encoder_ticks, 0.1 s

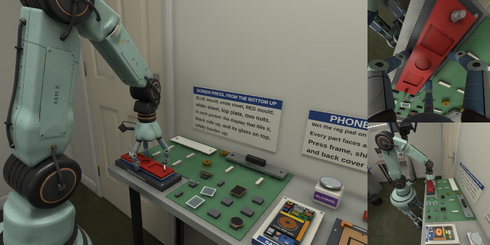R joints -42 -5 133 -12 43 17, 227 204 27, 0 1 -100, 84 55 0, 87, tips 0 -52 147, 44 25 147, -44 26 146. Torso joints 106. Base. Camera 147 -530 422, 25 91 -33, 96 -27 0
1568,1990,3561,1914,2539,2241,87,0,-52,147,44,25,147,-44,26,146,106,0,0,2048

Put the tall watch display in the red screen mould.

1576,1971,3548,1922,2569,2222,88,0,-52,147,45,26,147,-44,26,147,106,0,0,2048
